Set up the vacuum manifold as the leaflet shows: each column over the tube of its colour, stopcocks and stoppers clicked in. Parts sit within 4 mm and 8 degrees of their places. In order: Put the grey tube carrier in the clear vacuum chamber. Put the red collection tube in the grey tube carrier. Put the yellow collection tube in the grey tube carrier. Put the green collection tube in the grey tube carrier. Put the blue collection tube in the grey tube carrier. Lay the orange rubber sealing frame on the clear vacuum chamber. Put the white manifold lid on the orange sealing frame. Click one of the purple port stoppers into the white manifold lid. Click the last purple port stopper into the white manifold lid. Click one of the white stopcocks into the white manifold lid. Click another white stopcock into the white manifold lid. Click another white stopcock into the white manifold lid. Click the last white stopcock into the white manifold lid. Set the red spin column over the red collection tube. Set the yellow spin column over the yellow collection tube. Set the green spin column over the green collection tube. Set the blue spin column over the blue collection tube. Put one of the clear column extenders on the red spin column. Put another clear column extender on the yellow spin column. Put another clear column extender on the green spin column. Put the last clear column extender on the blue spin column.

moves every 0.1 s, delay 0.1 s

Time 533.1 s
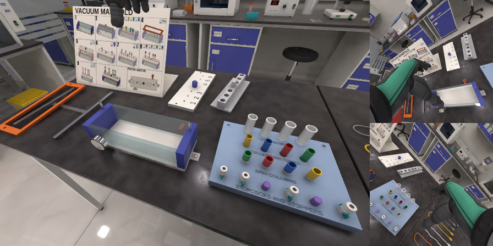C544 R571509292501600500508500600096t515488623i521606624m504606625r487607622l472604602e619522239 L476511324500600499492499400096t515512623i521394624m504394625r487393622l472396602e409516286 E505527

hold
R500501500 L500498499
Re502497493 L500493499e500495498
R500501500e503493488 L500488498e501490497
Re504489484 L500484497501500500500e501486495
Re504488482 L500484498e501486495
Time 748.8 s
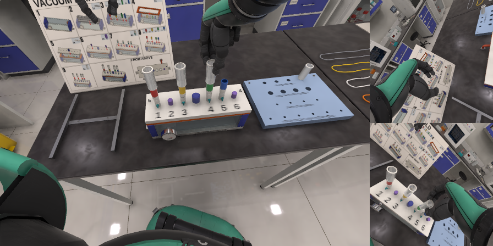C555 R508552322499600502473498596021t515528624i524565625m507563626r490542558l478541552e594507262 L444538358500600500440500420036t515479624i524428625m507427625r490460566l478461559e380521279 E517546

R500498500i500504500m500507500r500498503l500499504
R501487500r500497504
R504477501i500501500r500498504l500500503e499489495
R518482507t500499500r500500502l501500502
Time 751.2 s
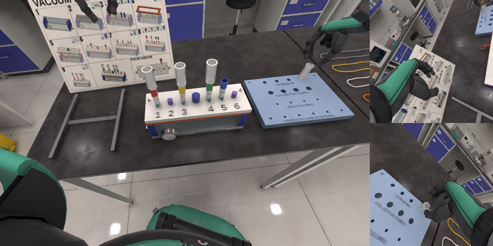C555 R596579361500600500473500596032t515523624i524570625m507571626r490540566l479539559e607531254 L444538358500600500440500420036t515479624i524428625m507427625r490460566l478461559e380521278 E517546

R500519500500500500500e499504501
R500512500
hold
hold
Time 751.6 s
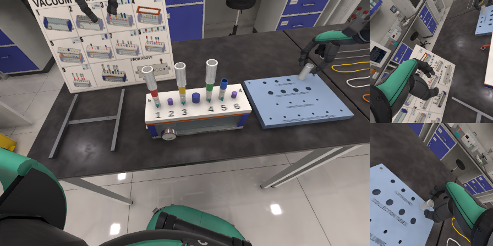C555 R596585361500600500473500596032t515523624i524570625m507571626r490540566l479539559e607533255 L444538358500600500440500420036t515479624i524428625m507427625r490460566l478461559e380521279 E517546

hold
Rt500503500i500498500m500496500
Rt500505500i500496500m500494500
Rt500505500i500496500m500494500
Rt500505500i500496500m500494500
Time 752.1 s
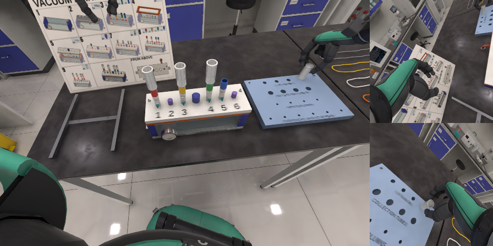C555 R596585361500600500473500596025t515527624i524568625m507566626r490540566l479539559e607533255 L444538358500600500440500420036t515479624i524428625m507427625r490460566l478461559e380521279 E517546

Rt500504500i500496500m500494500
Rt500504500i500496500m500494500
Rt500499500i500495500m500499499
Ri500495500
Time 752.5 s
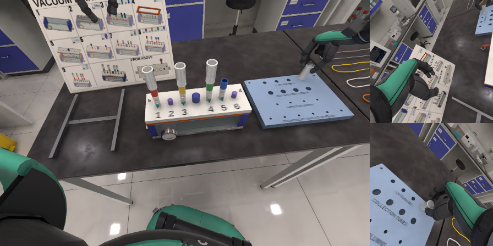C555 R596585361500600500473500596018t515529625i524563625m507562627r490540566l479539559e607533255 L444538358500600500440500420036t515479624i524428625m507427625r490460566l478461559e380521279 E517546

Ri500495500
Rt500508498i499500499m500496499
R500498500t501510498m499495499r500500497l500501498
R500493500t501508498m500496499
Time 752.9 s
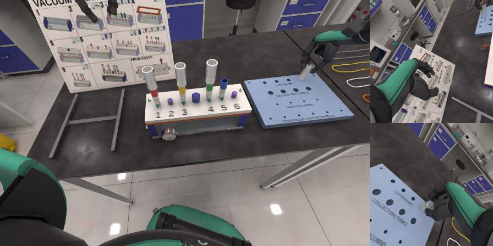C555 R596585361500600500473500596017t515529625i524561625m507561625r490540566l479539559e607533255 L444538358500600500440500420036t515479624i524428625m507427625r490460566l478461559e380521279 E517546

R498485499t500506499i500498500r500500497l500500497
R492478496r500501497l500500498
R484474492l500501498
R471472486t500507498i499497499r500501498
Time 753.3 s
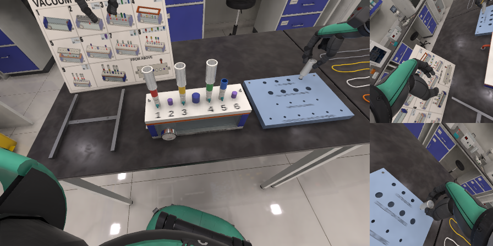C555 R595580360500600500473500596017t516530625i524562625m507561626r490540562l479539556e607531254 L444538358500600500440500420036t515479624i524428625m507427625r490460566l478461559e380521279 E517546

R461471481m499495498l500500499
R454472478t500508498r500501498l500500499
R452473477500500501500l500500498e505484489
R452474477i500497499m500495498r500501498e503482491
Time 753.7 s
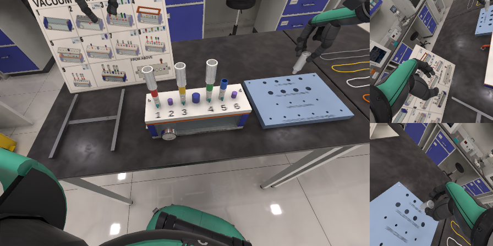C555 R578568352500600500472500596017t515530624i524562625m506561626r490542560l478540554e610526250 L444538358500600500439500420036t515479624i524428625m507427625r490460566l478461559e380521279 E517546

R451475476500500501500e501486495
R451476476l501501499e498486499
R451477476500500501500
R450477477
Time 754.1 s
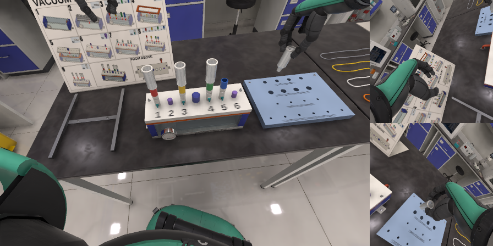C556 R560559343499600501473499596016t515530624i524561625m506561626r490542558l478541553e611519247 L444538358500600500440500420036t515479624i524428625m507427625r490460566l478461559e380521279 E517546

R450479476500500501500
R450478476
R449480476e487483511
R449481476e484481513
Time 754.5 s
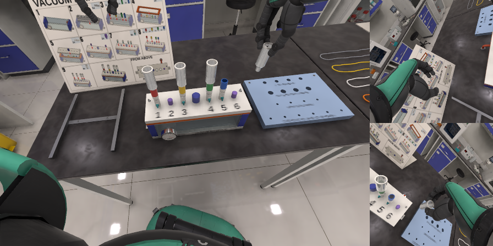C555 R540550333499600501473498596016t515530624i524561625m506561626r490543558l479541552e608514250 L444538358500600500439500420036t515479624i524428625m507427625r490460566l478461559e380521279 E517546

R451485476500500500500e482482514
R459493480e485487512
R470501486e490493509
R485503493500500501500e494497505
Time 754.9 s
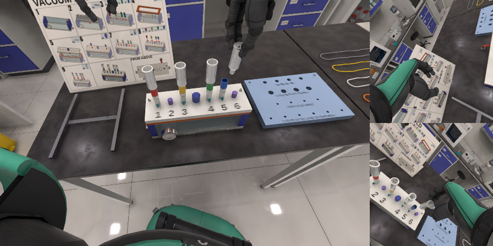C555 R520545323499600502473498596016t515530624i524561625m506561626r490543558l479541552e601507255 L444538358500600500440500420036t515479624i524428625m507427625r490460566l478461559e380521279 E517546

hold
R500500500
hold
hold
R499502500499500498500
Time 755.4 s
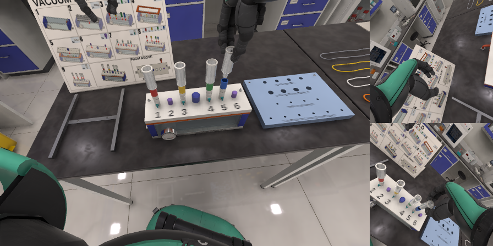C555 R517546322498600502473498596016t515530624i524561625m506561626r490543558l479541552e599506256 L444538358500600500440500420036t515479624i524428625m507427625r490460566l478461559e380521279 E517546

R499504501497500496500
R499506501
R499507501
R500508500
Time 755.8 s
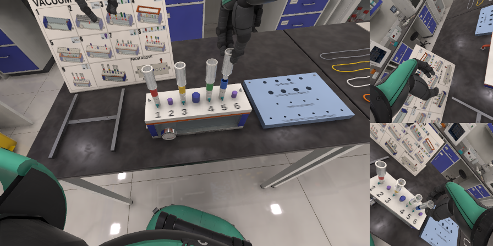C555 R517547322501600499473501596016t515530624i524561625m506561626r490543558l479541552e598505258 L444538358500600500440500420036t515479624i524428625m507427625r490460566l478461559e380521279 E517546

R500507499
R500507499t499508498m500494497r499500499
R500507500
R500505500
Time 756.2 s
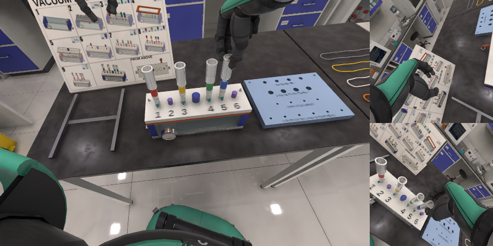C555 R517550322501600499473501596016t515530624i524561625m507561625r490543558l479541552e598507258 L444538358500600500440500420036t515479624i524428625m507427625r490460566l478461559e380521279 E517546

hold
hold
hold
R500500500t500504499i500499500m500497499
Rt501500500i500500501m500499500
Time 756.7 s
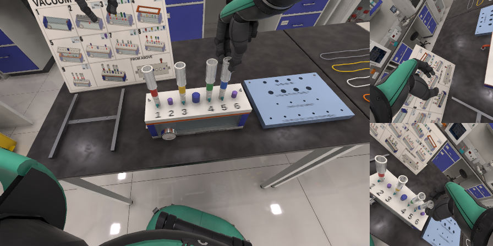C555 R517552322501600499473501596016t515530624i524561625m507561625r490542557l479541552e598507259 L444538358500600500440500420036t515479624i524428625m507427625r490460566l478461559e380521279 E517546

R500501500t500499500i500501500m500501500
Rt500499500i500502500m500502500
Rt500498500i500503500m500503500
Rt500497500i500503500m500503500
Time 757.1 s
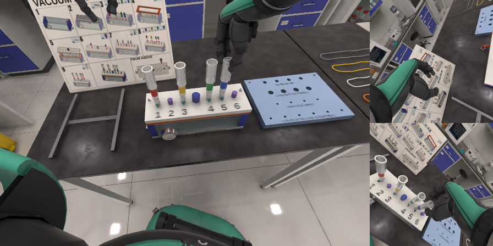C555 R517552322501600499473501596019t515528625i524562626m507562625r490542557l479541552e598507259 L444538358500600500440500420036t515479624i524428625m507427625r490460566l478461559e380521279 E517546

Rt500495500i500506500m500507500r500499502l500499502
R500497500r500498504l501498503
R500487500t500498500i500504500r500499503l501498503
R502476499r501498504l501498503
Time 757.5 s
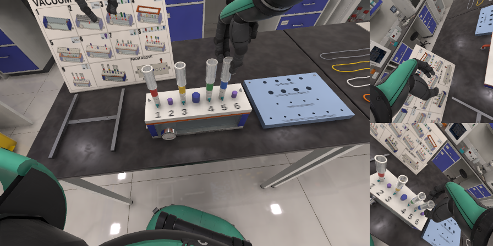C555 R517552322501600499473501596030t515523625i524568626m507569625r490541560l479540554e598507259 L444538358500600500440500420036t515479624i524428625m507427625r490460566l478461559e380521279 E517546

R511473495500502500500m499501500
R523477489500504500500m499500500r500499503l500500502e513492481
R536483484500506501500e522498472
R544488480500507501500r500500502l500500501e527503465
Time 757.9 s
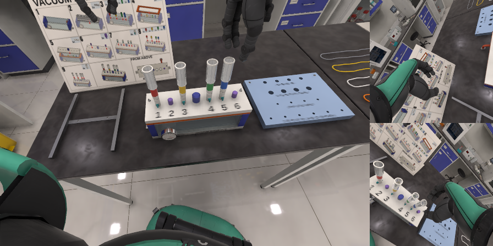C556 R520543321501600499475501597032t515523625i524570626m506570625r491539563l479538557e600505255 L444538358500600500440500420036t515479624i524428625m507427625r490460566l478461559e380521278 E517546

R548492479500508500500r500501502l500500502e528508462
R548494479500508500500e525508460
R547495480500508500500
R545496480500507500500
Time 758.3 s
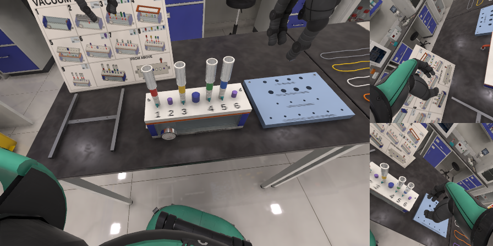C556 R539539313500600500486500599032t515523625i524570626m506570625r490540566l479538559e611507240 L444538358500600500440500420036t515479624i524428625m507427625r490460566l478461559e380521279 E517546

R538498483500505500500
R528499487499504500500
R516500493
hold
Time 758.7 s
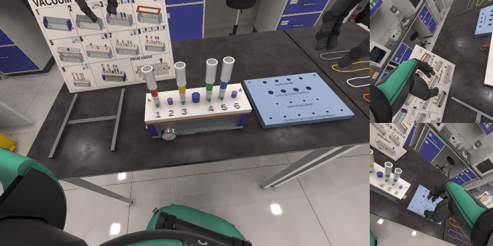C555 R554538307500600501493499600032t515523625i524570626m506570625r490540566l479539560e618512226 L444538358500600500439500420036t515479624i524428625m507427625r490460566l478461559e380521279 E517546

hold
R499499500
hold
hold
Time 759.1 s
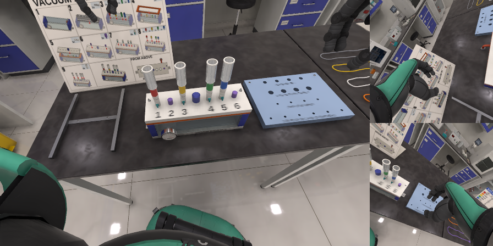C555 R557538305500600500495500600032t515523625i524570626m506570625r490540566l479539560e618513225 L444538358500600500440500420036t515479624i524428625m507427625r490460566l478461559e380521279 E517546

hold
hold
hold
hold
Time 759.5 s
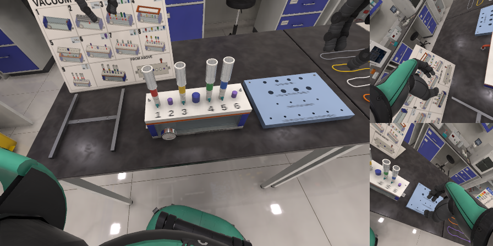C555 R556538305500600500495500600032t515523625i524570626m506570625r490540566l479539560e618513225 L444538358500600500440500420036t515479624i524428625m507427625r490460566l478461559e380521279 E517546

hold
hold
hold
hold
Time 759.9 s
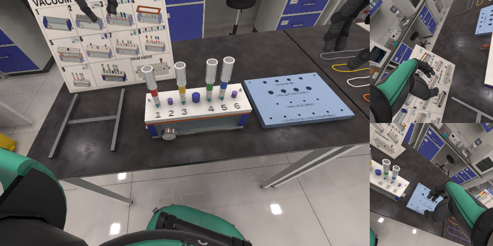C555 R556538305500600500495500600032t515523625i524570626m506570625r490540566l479539560e618513225 L444538358500600500440500420036t515479624i524428625m507427625r490460566l478461559e380521279 E517546

done
